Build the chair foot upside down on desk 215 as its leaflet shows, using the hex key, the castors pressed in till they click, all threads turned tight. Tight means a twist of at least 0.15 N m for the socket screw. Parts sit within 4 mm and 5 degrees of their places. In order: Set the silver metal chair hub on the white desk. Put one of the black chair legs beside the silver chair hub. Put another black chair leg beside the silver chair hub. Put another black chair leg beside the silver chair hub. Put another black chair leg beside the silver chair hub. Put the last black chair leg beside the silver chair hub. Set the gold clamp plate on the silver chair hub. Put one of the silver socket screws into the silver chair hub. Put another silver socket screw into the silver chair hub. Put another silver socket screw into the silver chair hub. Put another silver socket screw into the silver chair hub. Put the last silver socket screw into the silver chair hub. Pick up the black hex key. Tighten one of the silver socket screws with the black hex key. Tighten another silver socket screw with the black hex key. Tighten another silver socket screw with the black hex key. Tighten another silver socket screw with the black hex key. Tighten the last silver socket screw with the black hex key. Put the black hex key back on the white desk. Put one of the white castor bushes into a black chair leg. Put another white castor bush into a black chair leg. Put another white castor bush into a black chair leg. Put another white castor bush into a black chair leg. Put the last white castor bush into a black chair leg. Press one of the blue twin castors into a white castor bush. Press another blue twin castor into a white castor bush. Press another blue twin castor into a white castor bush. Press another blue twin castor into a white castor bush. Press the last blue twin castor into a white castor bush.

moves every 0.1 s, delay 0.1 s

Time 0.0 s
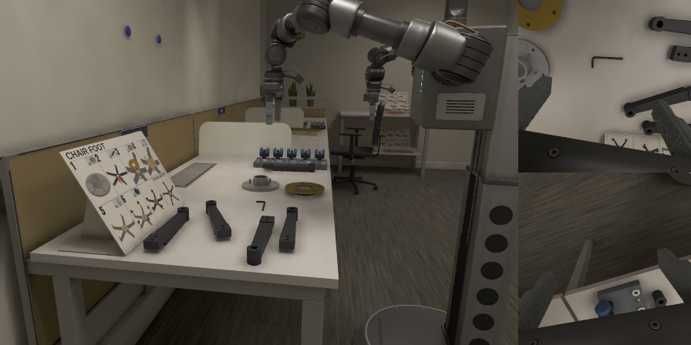C514 R639547706500600500473500404110e693455691 L512536564500600500473500404110e539456510

hold
R500497500 L500497500
R500490500e500490500 L500490500e500490500
R500481500e500481500 L500481500e500481500
R500475499e500475500 L500475499e500475500
R501476499e500477500 L501477499e500477500
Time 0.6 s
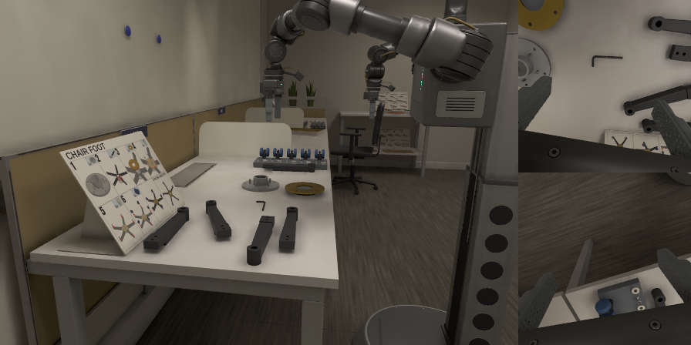C514 R638544706500600500473500404110e693451691 L512533564500600500472500404110e539453510

R500481499e500481501 L500482499e499481500
L500491500
hold
hold
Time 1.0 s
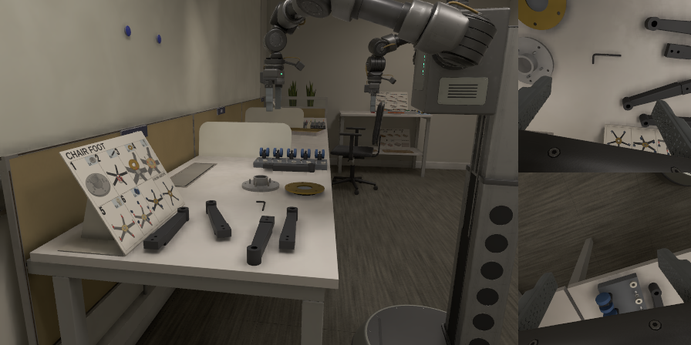C514 R639536706500600500473500404110e693444692 L512526564500600500473500404110e539446510

hold
hold
hold
B502500497
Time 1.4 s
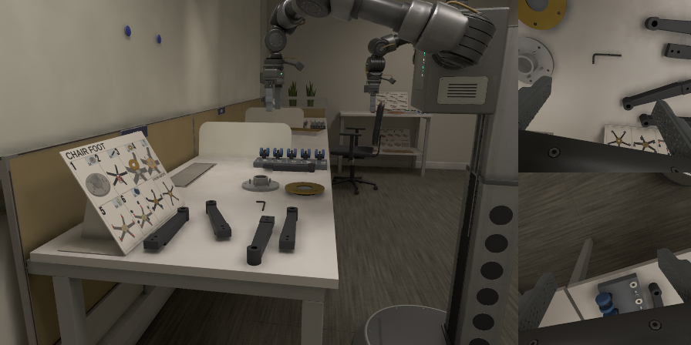C514 R638537706500600500473500404110e693444692 L512526564500600500473500404110e539446510

B507500487
B515500474
R500501501 L499500502 B522499461
R500501502 B528499450
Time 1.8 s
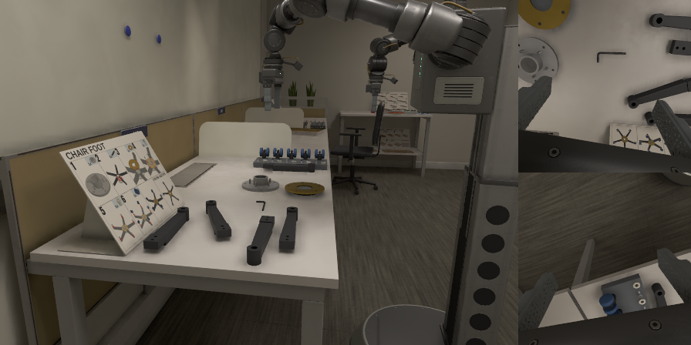C514 R642536707500600500469500405110e696444691 L511525570500600500469500405110e535446515

L499501503 B534498439
R501500501 L500500502 B539498432
B543497425
B545497421
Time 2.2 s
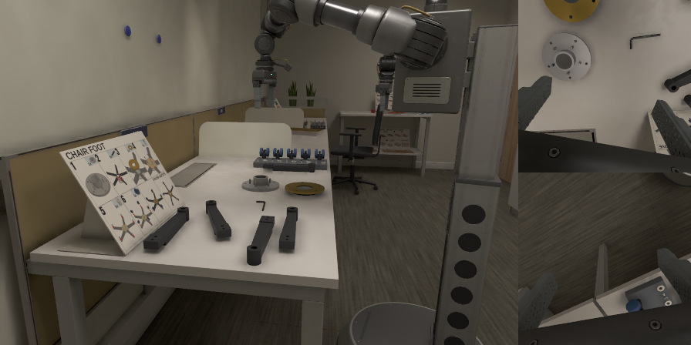C514 R657536712500600500454500411110e708444687 L505526599500600500454500411110e520446541

B546497419
L501500501 B545497422
B544497423
R501500499 B540497428
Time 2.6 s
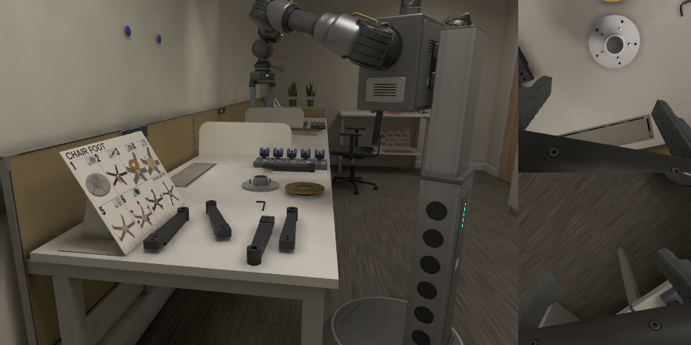C514 R678537716500600500435500424110e722444680 L504526640500600500435500424110e506446580

B536497437
B530498448
R500499499 L500499498 B524499459
L499499497 B517499471
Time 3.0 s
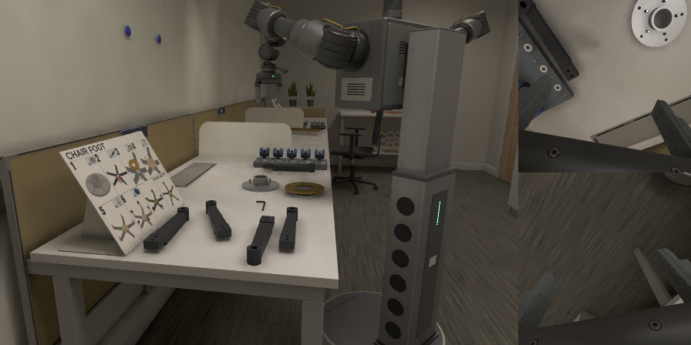C514 R697537715500600500422500438110e733444670 L512526674500600500422500438110e502446614

B510499483
R498499499 L499499497
R499499499
L499499498
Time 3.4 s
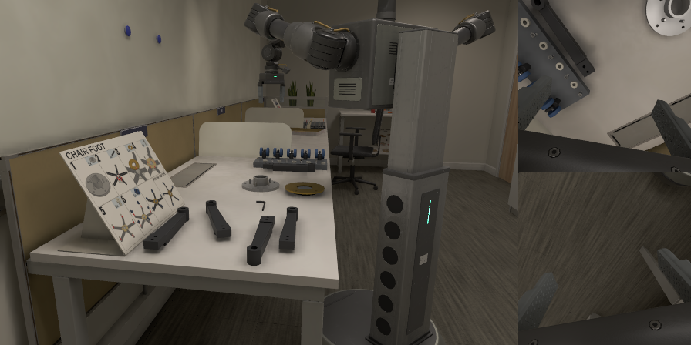C514 R701537714500600500418500442110e735444668 L514526683500600500418500442110e501446624

hold
hold
hold
L497513489500505500472e490500493
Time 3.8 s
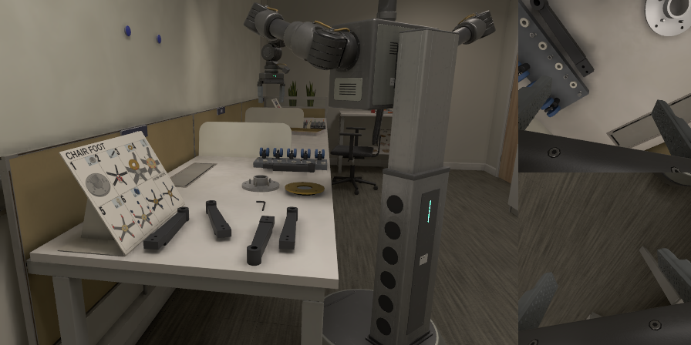C514 R701537714500600500418500442110e735444668 L514526682500600500418500442110e501446623

L495528476500510500500e478504485
L491544463500515500500e467514480
L490551457500517499500e464521478
L489555455500518499500e463529477
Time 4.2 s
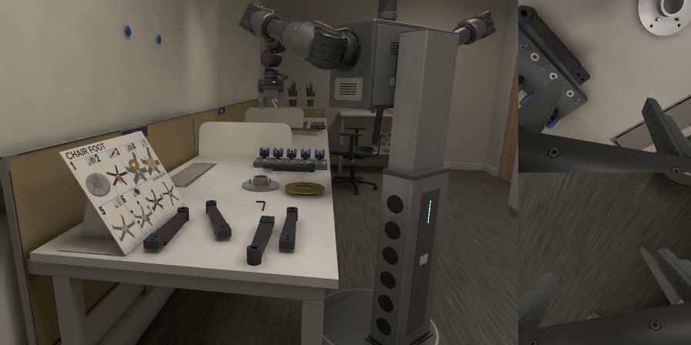C514 R702537714500600500418500442110e735444668 L513534675500600500413500451082e494448619

L490555454500519500500e465534477
L491555455500519500500e469536478
L490555454500519500500e473535478
L490555454500519500500e476534478
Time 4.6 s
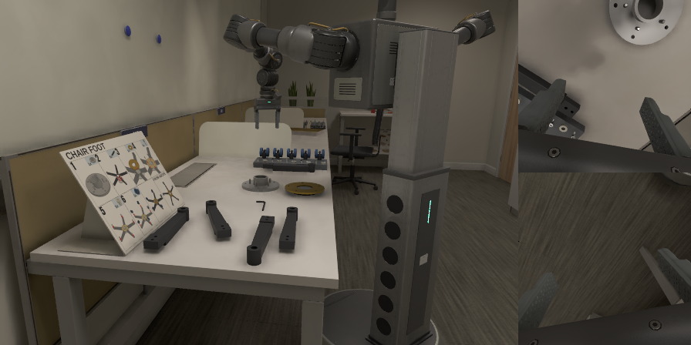C514 R701537714500600500418500442110e735444668 L509555658500600500403500474082e481459611

L489555454500519500500e478533477
L490555454500519500500
L490554455500519500500
L491548460500517500500
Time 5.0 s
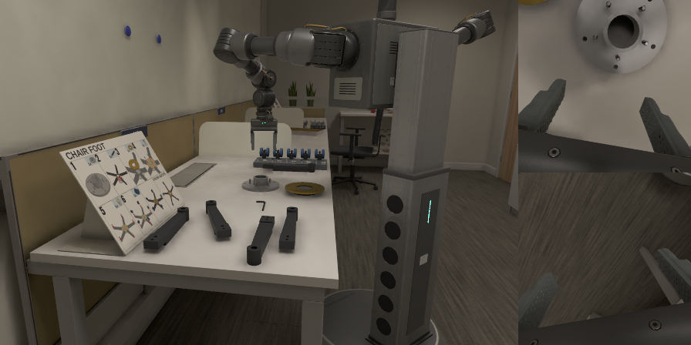C514 R701537714500600500418500442110e735444668 L505577641500600500400500499082e472473602

L493539467500514500500
L496524479500508500500
hold
hold
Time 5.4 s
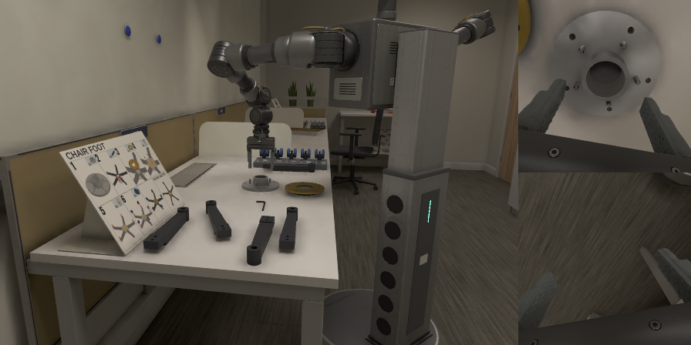C514 R701536714500600500418500442110e735444668 L502592628500600500402500518082e468484595

hold
hold
L500512500
L500523500e501525497
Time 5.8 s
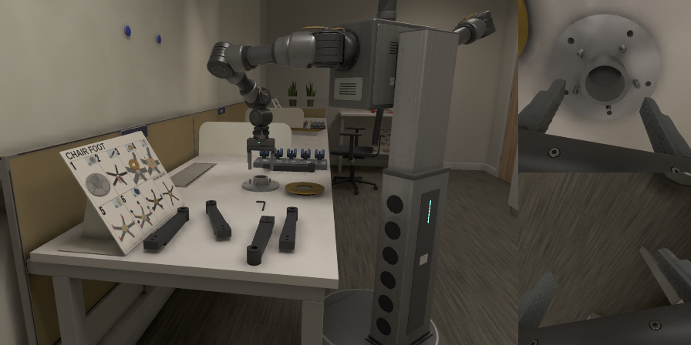C514 R702537714500600500418500442110e735444668 L502592628500600500402500518082e468484594

L500527500e501531495
L499520501e501524495
L500512500
L500506500
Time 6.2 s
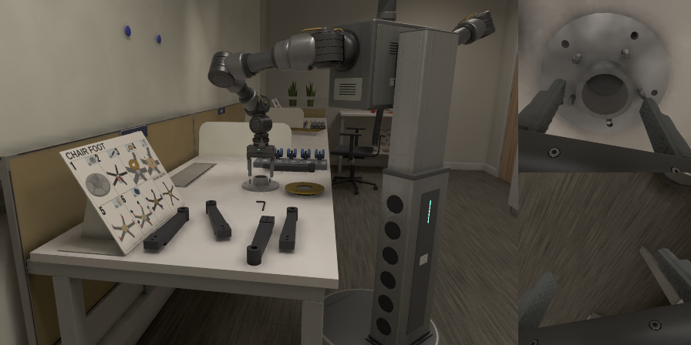C514 R701537714500600500418500442110e735444668 L502600628500600500402500518082e468493593

hold
hold
hold
L500500500500500500460
L500500500500500500460
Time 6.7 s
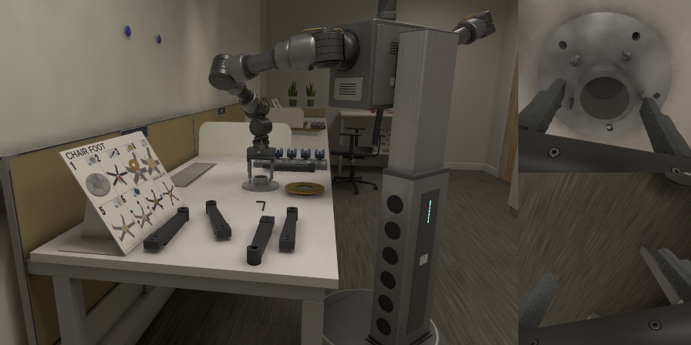C514 R701537714500600500418500442110e735444668 L502602628500600500402500518082e469494593

L500500500500500500460
L500500500500500500460
L500500500500500500490
L500500500500500500490
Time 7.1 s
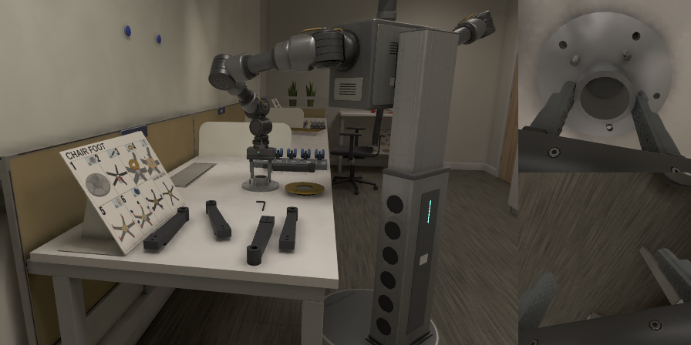C514 R701537714500600500418500442110e735444668 L502602628500600500402500518062e469494593

L500500500500500500490
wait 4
L500492501500501500500
L499485502500503500500
L495482508500509500500
L490486513500514500500
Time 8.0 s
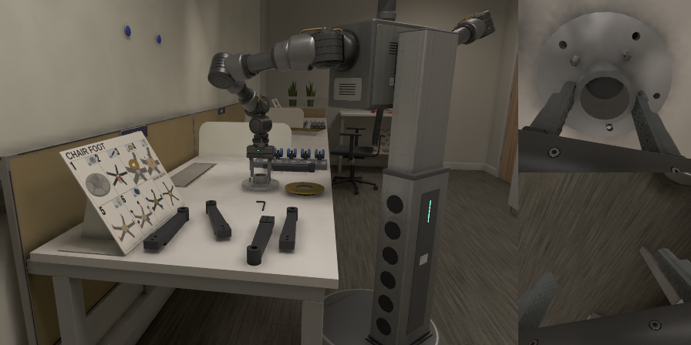C514 R701537714500600500418500442110e735444668 L502599628500600500402500521062e468493593

L488491517500518500500
L487495519501519500500
L489501516501517501500
L491506513500513501500
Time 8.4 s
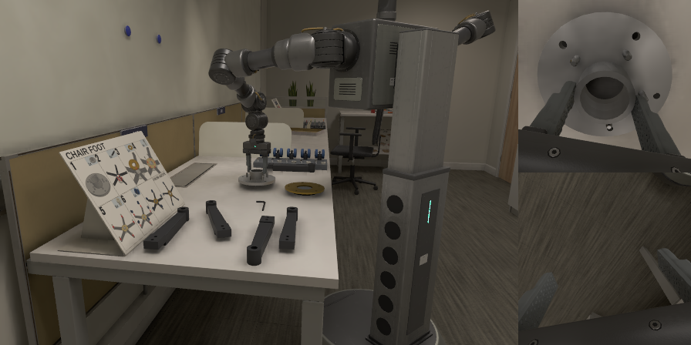C514 R701537714500600500418500442110e735444668 L497597635500600500410500543062e469489595

L495510507500508501500
L498511503
L500508500
hold
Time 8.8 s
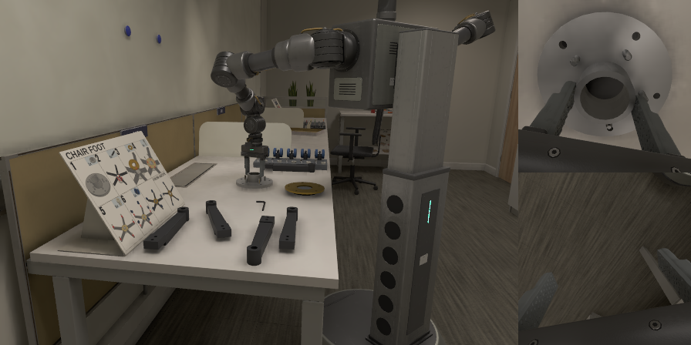C514 R701537714500600500418500442110e735444668 L495602637499600500414500551062e471492598

hold
hold
L500500500500500500514
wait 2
L500500499
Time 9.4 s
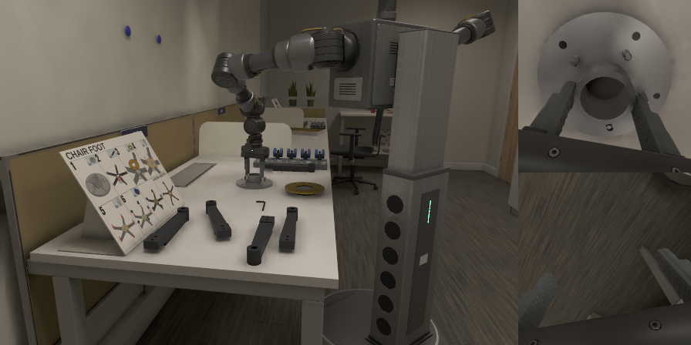C514 R701537714500600500418500442110e735444668 L495602637500600500414500551063e471493598

hold
hold
L500497500
L500491500e499491501
L499487499500501500500
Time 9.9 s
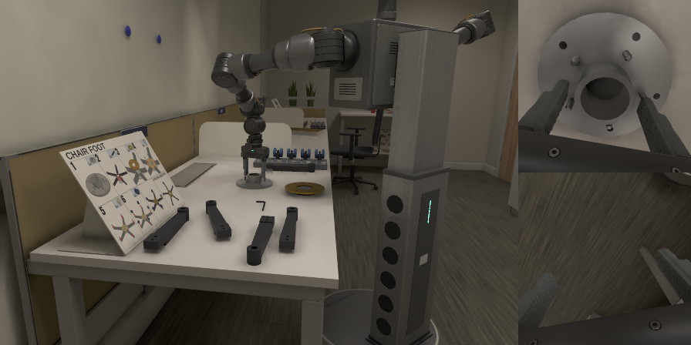C514 R701537714500600500418500442110e735444668 L495602637500600500414500551076e471493598

L498487495500503500500
L491490483500509500480e489495481
L480492465500519500500e480496461
L470494449500529500500e475496445
